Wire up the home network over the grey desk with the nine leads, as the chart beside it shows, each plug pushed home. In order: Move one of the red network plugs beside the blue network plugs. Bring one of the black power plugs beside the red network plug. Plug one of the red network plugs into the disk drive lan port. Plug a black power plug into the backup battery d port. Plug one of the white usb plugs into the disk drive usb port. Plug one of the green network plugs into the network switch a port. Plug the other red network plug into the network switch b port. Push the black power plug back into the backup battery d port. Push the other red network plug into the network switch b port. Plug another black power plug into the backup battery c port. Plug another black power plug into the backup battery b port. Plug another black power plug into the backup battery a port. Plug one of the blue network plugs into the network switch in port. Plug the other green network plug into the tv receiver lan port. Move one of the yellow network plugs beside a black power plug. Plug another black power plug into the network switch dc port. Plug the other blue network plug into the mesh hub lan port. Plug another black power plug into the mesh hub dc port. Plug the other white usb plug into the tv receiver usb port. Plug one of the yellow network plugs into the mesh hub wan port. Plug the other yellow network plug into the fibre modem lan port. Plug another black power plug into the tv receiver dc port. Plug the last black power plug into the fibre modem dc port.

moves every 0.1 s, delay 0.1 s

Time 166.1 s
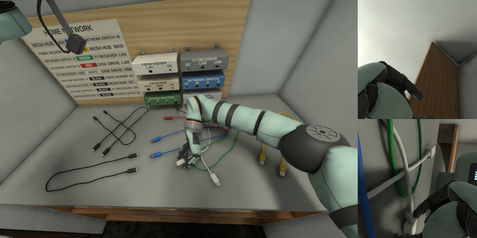C544 R494602300437572471542500409016t513520605i513559605m505536562e557555280 L481479324539479590421542544016t513481604i513441605m505464562e381525275 E517527

hold
R500498498
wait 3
R501498498t500507499i500496500
R501498497500501500500
Rt500506500i500496500
Rt500503500i500496500
Rt500503500i500496500
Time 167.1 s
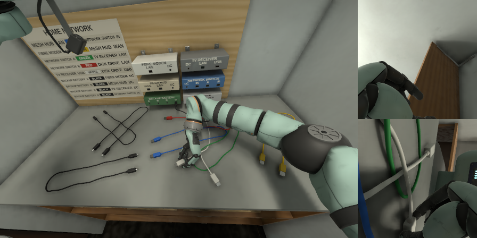C544 R494601300436572472541500409008t513526604i513556605m505536562e558555280 L481479324539479590421542544016t513481604i513441605m505464562e381525275 E517527

Rt500504500i500496500
Rt499500500i500499500
R501497499t500504499i500496499m500500499
R501488498t501508497i501492497m500500497
R502479498500501500500t501511496i501490496
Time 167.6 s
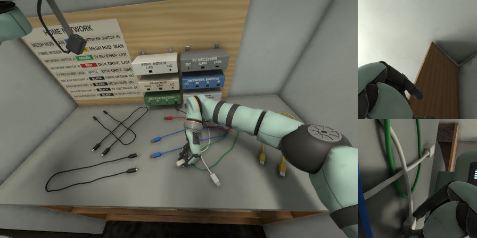C544 R494601300436572472541500409005t513527605i513553606m505536562e557555280 L481479324539479590421542544016t513481604i513441605m505464562e381525275 E517527

R504472502500507501500i502490497m500500497
R507468506500515501500m500500497
R510470509499522501500t501510497
R512474511499526501500i501489497m500500497
R513477512500527501500
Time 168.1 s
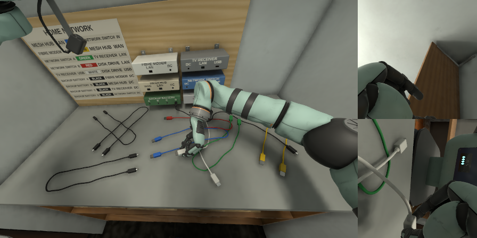C544 R496587303431571486520500402003t513529604i513552605m506537558e568551279 L481479324539479590421542544016t513481604i513441605m505464562e381525275 E517527

R513479513500527501500
R514483514499527501500m500500498
R516488516499527501500
R518493518500527501500
R520496520501527501500m500501498
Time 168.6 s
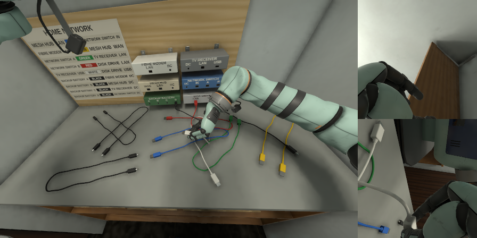C544 R503577313433571522468500405003t513528604i513552605m506537554e586554273 L480479324539479590421542544016t513481604i513441605m505464562e381525274 E517527

R520498520501527501500
R520499520500527501500e519511487
R520499520500527501500
R519500520501527501500
R517500521501527501500
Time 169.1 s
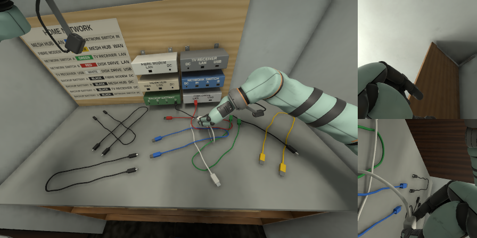C545 R515577326453570554425500434004t513528604i513552605m506538553e598558266 L480479324539479590421542544016t513481604i513441605m505464562e380525274 E517527

R517501521501527500500
R516503521501528500500
R515505522501527500500
R514507523501525500500
R512509524501522500500
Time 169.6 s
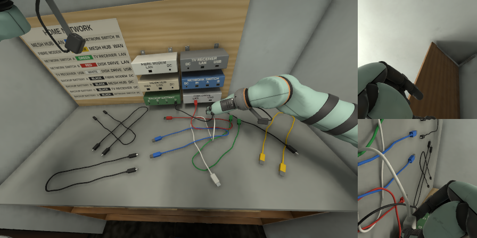C545 R525579340486569571402500481004t513528604i513552605m506538553e603557262 L480479324539479590421542544016t513481604i513441605m505464562e380525274 E517527

R507512522500514500500
R503514519500506500500
R501513516
R501510512
R501505506
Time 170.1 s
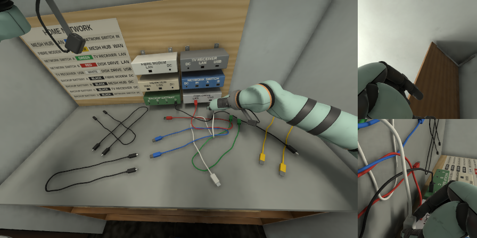C545 R529586352501569573400499503004t513528604i513552605m506538553e598559265 L480479324539479590421542544016t513481604i513441605m505464562e380525274 E517527

hold
hold
hold
hold
hold
R500498503501499500500
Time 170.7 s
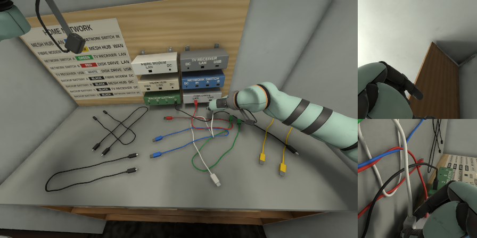C545 R529588354502568573400499503004t513528604i513552605m506538553e597560266 L480479324539479590421542544016t513481604i513441605m505464562e380525274 E517527

R501497507502497500500
R502497509502496500500
R501498509502497501500
R501498507501498501500
R501498505
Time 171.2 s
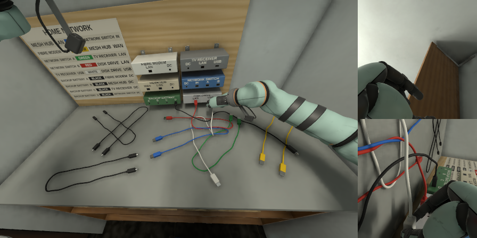C545 R529587359497566575400498498004t513528604i513552605m506538553e594561268 L480479324539479590421542544016t513481604i513441605m505464562e380525274 E517527

R500498503
R500498502
R501498501
R501498501
R501498501
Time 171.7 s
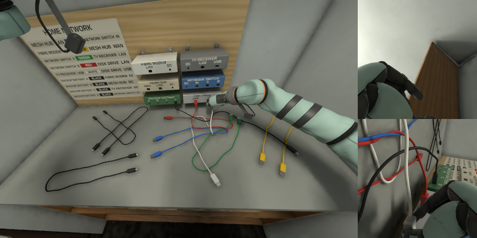C545 R530587361497567575400498497004t513528604i513552605m506538553e592561269 L480479324539479590421542544016t513481604i513441605m505464562e380525274 E517527

R501498501
hold
Rt499509497
hold
R500499500
Rt500512496i503486495
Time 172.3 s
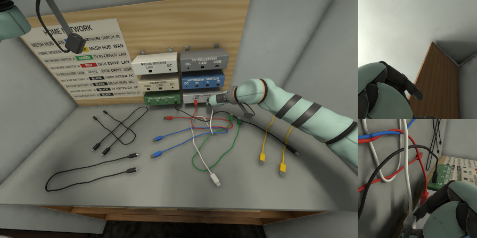C545 R530587362497566575400498497004t513528604i513552605m506538553e592561269 L480479324539479590421542544016t513481604i513441605m505464562e380525275 E517527

R501499501t501521492i504478490m500500501
R501499503t502526488i505473486
R501498503t502527488
R501498503
R501499504m500500499
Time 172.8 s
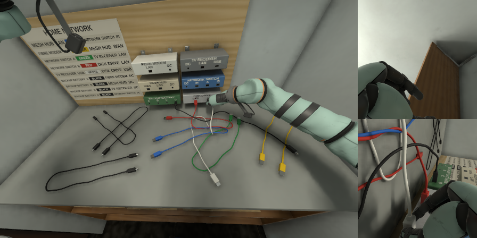C544 R530587363497567575400498497003t513529604i514551605m506538553e591561270 L480479324539479590421542544016t513481604i513441605m505464562e380525275 E517527

R501499505
hold
hold
hold
R501500504t501528486i505472485
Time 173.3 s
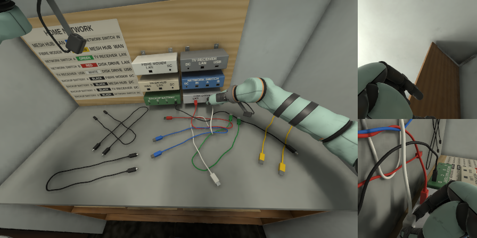C544 R530587364497567574400498497003t514529604i514551605m506538552e590561271 L480479324539479590421542544016t513481604i513441605m505464562e381525275 E517527

R501500505t501529486
R500500506
R500501506
R501500505
R501500506
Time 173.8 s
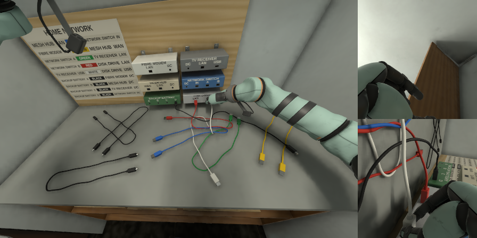C544 R530587365497567574400498497003t515529604i513551605m506538552e589561271 L481479325539479590421542544016t513481604i513441605m505464562e381525275 E517527

hold
Rt501529485
hold
hold
R500500502
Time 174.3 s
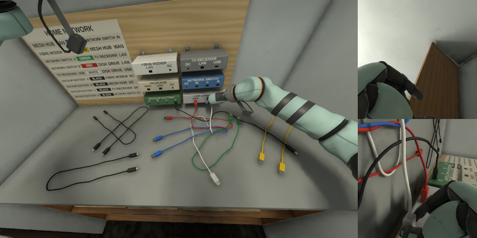C544 R530587365497567574400498497002t516529604i513551605m506538552e589561272 L481479325539479590421542544016t513481604i513441605m505464562e381525276 E517527

R500499499
R500499497
R500498495
R500498495
hold
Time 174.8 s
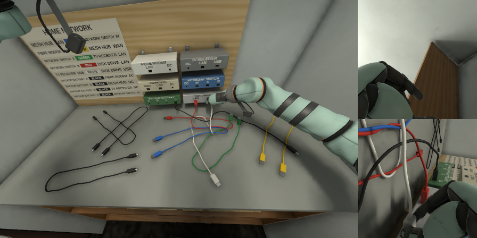C545 R530587363497566575400498497003t514529604i513551605m506538552e590561270 L480479324539480590421542544016t513481604i513441605m505464562e380525274 E517527

hold
Rt502516494i503485494
Rt501500500i500499500
Rt500499500i500501500
Rt500499500i500501500
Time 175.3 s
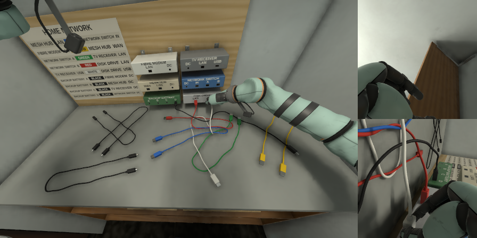C545 R530587363497566575400498497005t514527604i513552605m506538552e591561270 L480479324539479590421542544016t513481604i513441605m505464562e380525274 E517527

Rt500499500i500501500
Rt500498500i500502500
Rt500492500i500507500m500499504
Rt499493500m500499505
Ri500503500m500500506
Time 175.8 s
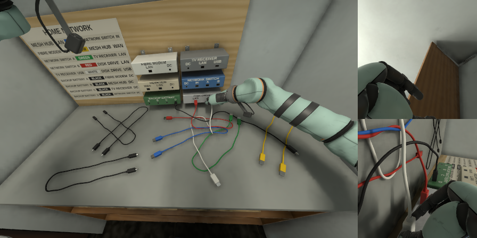C545 R530587363497566575400498497013t514522604i513558605m506537554e591561270 L480479324539479590421542544016t513481604i513441605m505464562e380525274 E517527

Rt499499500m500500505
R500494497m499500505
R500488494
R500482486
R500477477m500500501
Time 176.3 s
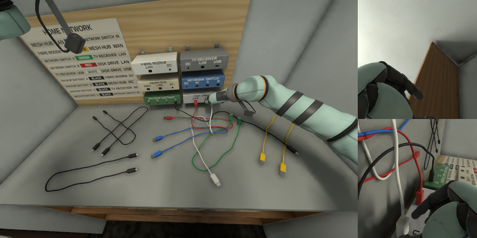C545 R529584361497566575400498497016t513519604i513559605m505536562e592560269 L480479324539479590421542544016t513481604i513441605m505464562e380525274 E517527

R500478475
R500482479
R500489487
R500495494
hold
